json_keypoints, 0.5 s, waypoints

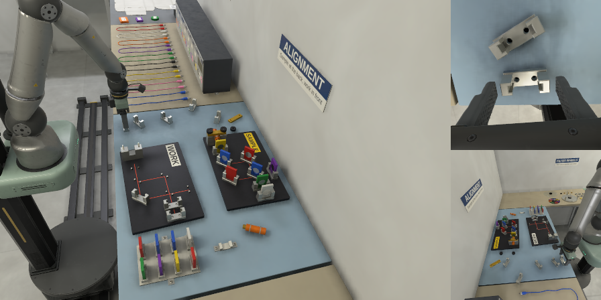R 331 164 43, 0 0 -100, 7 -100 0, 70. Base. Camera 400 -961 869, 24 70 -67, 96 -27 7
{"arm": {"points": [331.4, 163.9, 163.0, 328.2, 209.0, 43.1, 334.6, 119.4, 43.0]}, "base": [0.0, 0.0, 0.000]}

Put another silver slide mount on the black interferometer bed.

{"arm": {"points": [331.1, 163.5, 149.5, 328.0, 208.5, 29.6, 334.4, 118.9, 29.4]}, "base": [0.0, 0.2, 0.000]}
